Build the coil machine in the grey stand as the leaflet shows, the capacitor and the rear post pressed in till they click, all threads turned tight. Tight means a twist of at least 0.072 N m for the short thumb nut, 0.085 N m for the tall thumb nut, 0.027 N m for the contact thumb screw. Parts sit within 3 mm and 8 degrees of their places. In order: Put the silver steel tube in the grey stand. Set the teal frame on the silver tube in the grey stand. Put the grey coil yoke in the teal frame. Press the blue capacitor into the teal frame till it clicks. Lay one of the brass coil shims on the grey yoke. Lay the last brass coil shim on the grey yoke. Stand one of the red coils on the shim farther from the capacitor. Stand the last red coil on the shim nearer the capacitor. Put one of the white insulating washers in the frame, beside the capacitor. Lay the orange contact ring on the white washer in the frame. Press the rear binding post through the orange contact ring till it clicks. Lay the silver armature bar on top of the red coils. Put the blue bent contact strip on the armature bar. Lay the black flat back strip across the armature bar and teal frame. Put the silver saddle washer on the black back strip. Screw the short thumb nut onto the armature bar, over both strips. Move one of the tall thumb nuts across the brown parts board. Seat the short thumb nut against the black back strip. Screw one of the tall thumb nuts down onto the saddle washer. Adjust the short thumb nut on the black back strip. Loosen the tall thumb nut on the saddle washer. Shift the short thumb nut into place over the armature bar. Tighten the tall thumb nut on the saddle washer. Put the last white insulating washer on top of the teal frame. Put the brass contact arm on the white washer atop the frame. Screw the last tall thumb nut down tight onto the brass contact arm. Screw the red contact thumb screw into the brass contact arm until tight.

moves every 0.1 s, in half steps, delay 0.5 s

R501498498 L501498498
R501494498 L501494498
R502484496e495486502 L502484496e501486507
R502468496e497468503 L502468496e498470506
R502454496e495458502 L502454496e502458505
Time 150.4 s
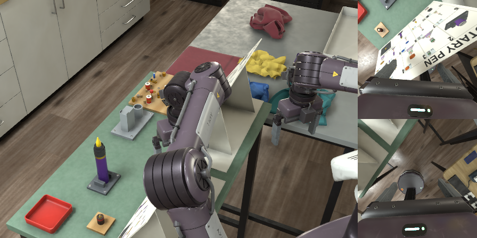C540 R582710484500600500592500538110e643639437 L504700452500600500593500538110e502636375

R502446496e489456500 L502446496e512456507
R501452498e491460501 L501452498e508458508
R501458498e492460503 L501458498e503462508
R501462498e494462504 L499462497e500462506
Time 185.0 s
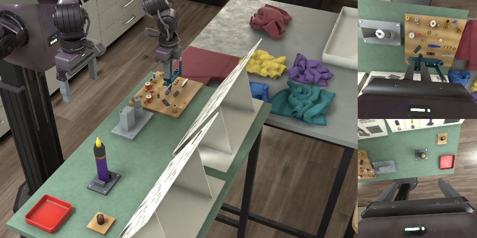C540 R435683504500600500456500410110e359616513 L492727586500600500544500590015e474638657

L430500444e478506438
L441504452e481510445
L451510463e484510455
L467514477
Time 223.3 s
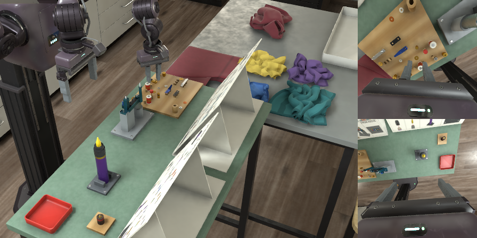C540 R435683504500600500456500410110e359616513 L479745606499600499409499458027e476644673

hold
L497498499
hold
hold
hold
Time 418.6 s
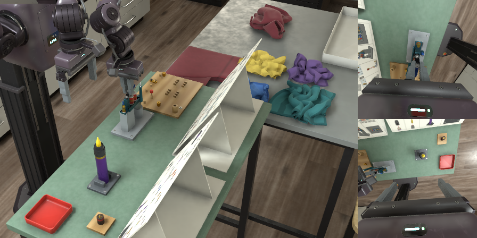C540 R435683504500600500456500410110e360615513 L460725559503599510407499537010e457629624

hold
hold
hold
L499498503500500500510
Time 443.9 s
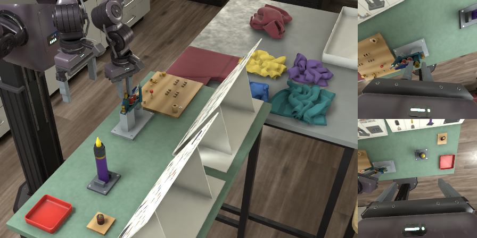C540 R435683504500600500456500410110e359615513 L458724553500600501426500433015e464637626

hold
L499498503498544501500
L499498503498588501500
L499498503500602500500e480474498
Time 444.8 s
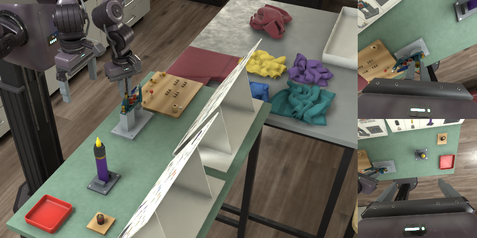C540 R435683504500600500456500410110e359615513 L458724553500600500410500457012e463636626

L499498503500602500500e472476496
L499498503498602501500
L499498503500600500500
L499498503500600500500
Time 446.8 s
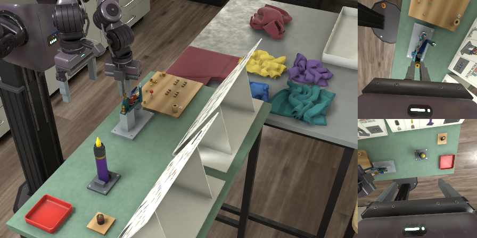C540 R435683504500600500456500410110e360615513 L458724553500600500597500476012e446620625

L497498505500602500500
L497496505500596500500
L499496504500558500500
L499498503500520500500
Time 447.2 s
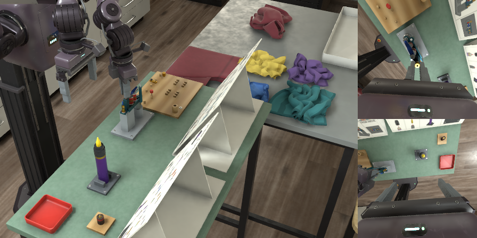C540 R435683504500600500456500410110e360615513 L458724553500600500551500414012e446620625

hold
hold
hold
L499498504
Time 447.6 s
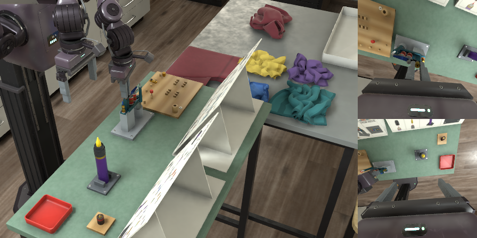C540 R435683504500600500456500410110e360615513 L458724553500600500468500405014e441617624

hold
hold
hold
L499498503499456498500
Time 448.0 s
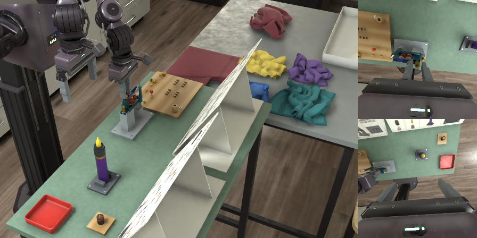C540 R435683504500600500456500410110e360615513 L458724553500600500459500409022e440617624

L499498503499412498500
L499500503500398500500
L499500503500398500500
L499498503500398500500
L499498503499398498500
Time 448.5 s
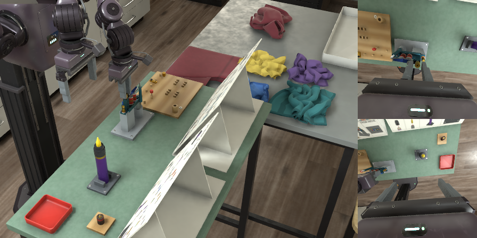C540 R435683504500600500456500410110e360615513 L458724553500600500459500409022e440617624

L497498503499398498500
L497500503500400500500
L499500504500400500500
L499500504499398498500
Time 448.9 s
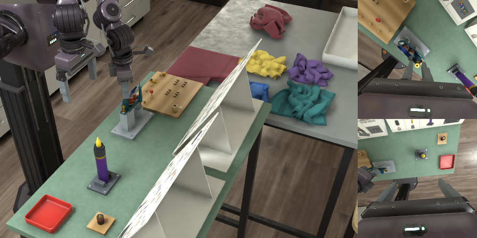C540 R435683504500600500456500410110e360615513 L458724553500600500530500405022e447620625

L499498503499398498500
L499498503500398500500
L499498503500398500500
L499498503499398498500
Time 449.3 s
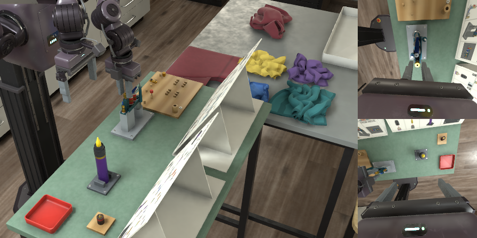C540 R435683504500600500456500410110e359615513 L458723553500600500584500446022e454625626

L499498503499398498500e513520496
L497500503500398500500e503508497
L497500503500398500500e497500497
L499500504499400498500e499502496
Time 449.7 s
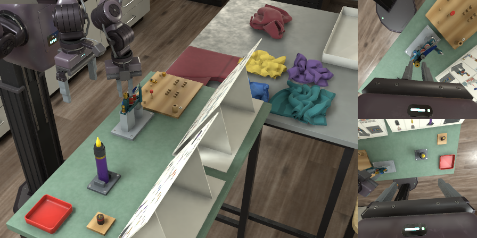C540 R435683504500600500456500410110e359615513 L458724553500600500595500531022e460631626

L499498504499398498500e499500496
L499498503500398500500e499502496
L499498503500398500500e498502494
L499500503500398500500e497500497
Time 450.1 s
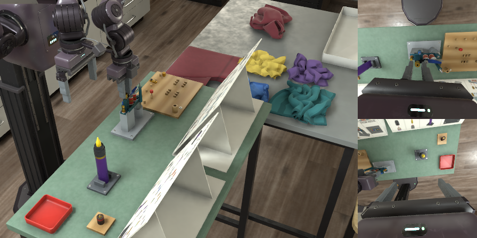C540 R435683504500600500456500410110e359615513 L458723553500600500545500589022e463635626

L499500503500398500500e499502496
L499498504500398500500e499500496
L499498504499398498500e499502496
L497500503499398498500e499502496
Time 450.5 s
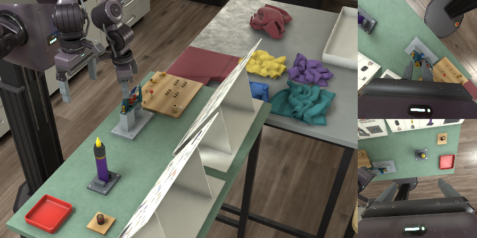C540 R435683504500600500456500410110e359615513 L458723553500600500479500598022e463635626

L497500503500398500500e497500497
L499498503500398500486e501504496
L499498503500398500500
L499498504500404500500e514522498
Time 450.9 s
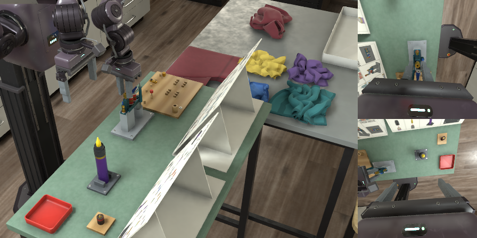C540 R435683504500600500456500410110e359615513 L458723553500600500411500546022e462634626

L499498504500442500500
L499498503498480501500
hold
hold
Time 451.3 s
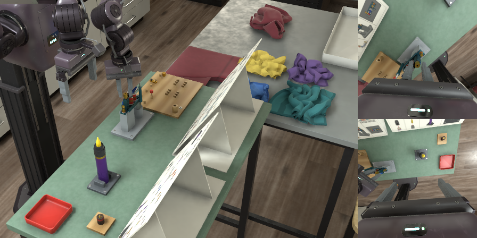C540 R435683504500600500456500410110e359615513 L458724553500600500405500469022e462635626

L499498503
hold
hold
L499498503499544498500
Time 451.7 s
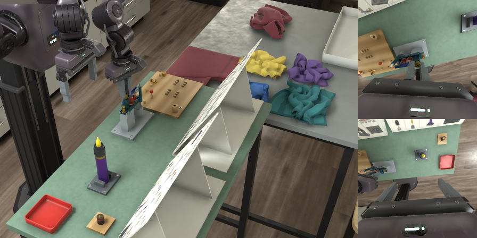C540 R435683504500600500456500410110e359615513 L458724553500600500429500430012e465638626

L499498503500588500500e482478497
L499498503500602500500
L499498504500602500500
L499498504500602500500e478476496
L499498504500602500500
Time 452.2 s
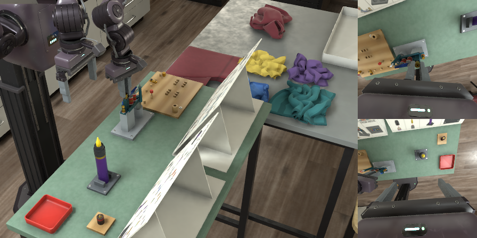C540 R435683504500600500456500410110e359615513 L458724553500600500425500433012e465638626

L499498503500602500500
L499498503500602500500e475476495
L499498503500602500500
L499498504500602500500
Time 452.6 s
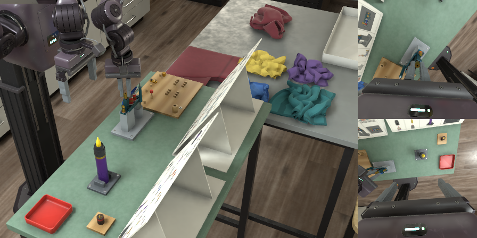C540 R435683504500600500456500410110e359615513 L458724553500600500400500495012e461633626

L499498504498602501500e472478496
L499498503498602501500
L499498503500602500500
L501498502500602500500
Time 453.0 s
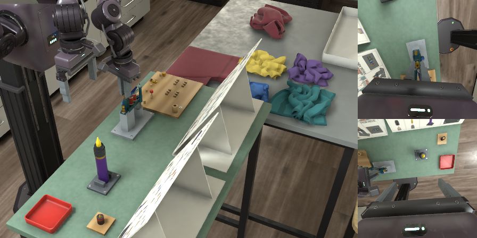C540 R435683504500600500456500410110e360615513 L458724553500600500426500567012e456627626

L501498502500600500500e484492495
L499498504500600500500e495500497
L499498504500602500500e499502498
L499498503498602501500e503504497
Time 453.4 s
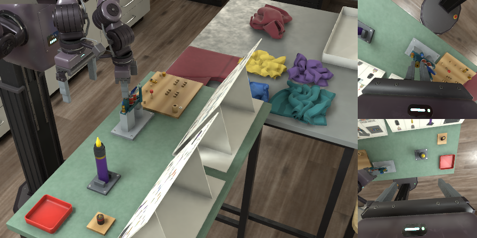C540 R435683504500600500456500410110e360615513 L458724553500600500505500600012e450622626

L499498503500602500500e501502496
L499498503500602500500e498502494
L499498503500602500500e501502496
L499498503500602500500e501504496
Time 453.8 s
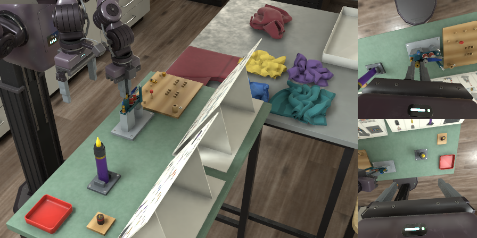C540 R435683504500600500456500410110e360616513 L458724553500600500574500567012e446620625

L499498503501602502500e503506497
L499498503501604502500e501504496
L499498503500602500500e499500496
L499498503500602500500e501502496
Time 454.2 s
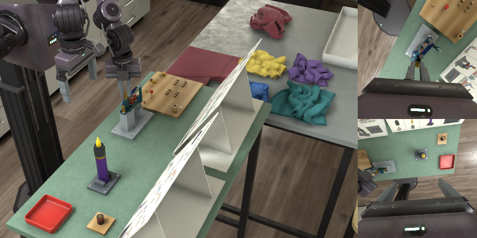C540 R435683504500600500456500410110e360615513 L458724553500600500600500495012e446619625

L499498503500602500500e501504496
L499498503501602502510
L499498504501602502500
L497498505500594500500e479490492
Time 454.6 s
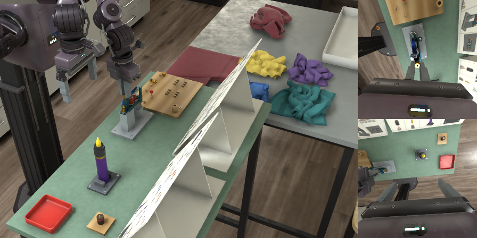C540 R435683504500600500456500410110e360616513 L458724553500600500567500426012e446620625

L497498505500558500500
L499498504500520500500
hold
hold
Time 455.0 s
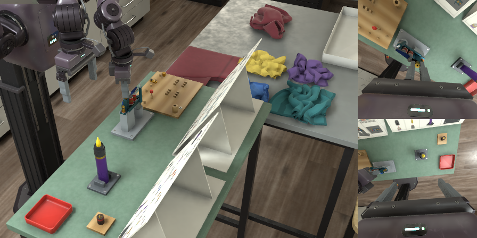C540 R435683504500600500456500410110e360616513 L458724553500600500495500400012e445619625

hold
hold
L499500503500454500500
L499500503499408498500
